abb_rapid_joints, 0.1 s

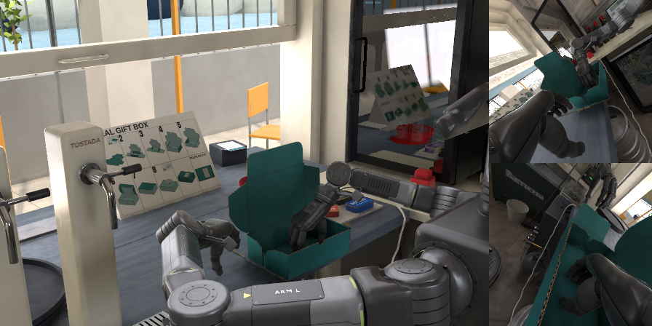R joints 66 34 -56 77 90 -77 -44, 536 -144 19, -1 -1 -100, 22 98 -1, 37, tips 15 20 125, 22 74 126, 4 71 125, -13 72 122, -28 73 109. L joints 83 53 -82 87 130 -45 -54, 538 153 109, 17 -38 -91, -32 85 -41, 67, tips 15 -6 124, 21 -88 126, 4 -88 125, -13 -88 122, -28 -90 109. Torso joints 377. Base. Camera -378 930 729, 70 -64 -31, -68 -73 -2
T_ROB_R: MoveAbsJ [65.7,34.4,-55.6,77.0,90.3,-77.2,-43.8], vmax, fine, tool0;
T_ROB_R: g_MoveTo 37.3;
T_ROB_R: Set_thumb [14.9,20.2,124.9];
T_ROB_R: Set_index [21.6,74.4,126.3];
T_ROB_R: Set_middle [4.5,70.6,125.0];
T_ROB_R: Set_ring [-12.7,71.6,121.7];
T_ROB_R: Set_little [-27.7,73.2,109.0];
T_ROB_L: MoveAbsJ [82.9,53.2,-81.9,87.5,130.0,-44.8,-54.1], vmax, fine, tool0;
T_ROB_L: g_MoveTo 67.1;
T_ROB_L: Set_thumb [14.9,-5.9,124.5];
T_ROB_L: Set_index [20.9,-88.0,125.6];
T_ROB_L: Set_middle [4.0,-88.0,125.3];
T_ROB_L: Set_ring [-12.8,-87.9,121.8];
T_ROB_L: Set_little [-27.7,-90.0,109.0];
Set_torso [377.4];
Set_base [0.0,0.0,0.0];

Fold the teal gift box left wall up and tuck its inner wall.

T_ROB_R: MoveAbsJ [65.5,35.5,-55.0,76.6,90.3,-77.2,-43.8], vmax, fine, tool0;
T_ROB_R: g_MoveTo 35.5;
T_ROB_R: Set_thumb [14.9,21.5,123.9];
T_ROB_R: Set_index [21.6,73.4,125.2];
T_ROB_R: Set_middle [4.7,71.3,125.1];
T_ROB_R: Set_little [-27.7,73.4,109.0];
T_ROB_L: MoveAbsJ [77.6,52.2,-78.8,82.2,133.1,-48.7,-63.9], vmax, fine, tool0;
T_ROB_L: Set_thumb [14.8,-5.6,124.4];
T_ROB_L: Set_index [20.9,-87.8,125.6];
T_ROB_L: Set_middle [4.0,-87.8,125.3];
T_ROB_L: Set_ring [-13.3,-88.2,121.8];
T_ROB_L: Set_little [-27.5,-90.5,108.6];
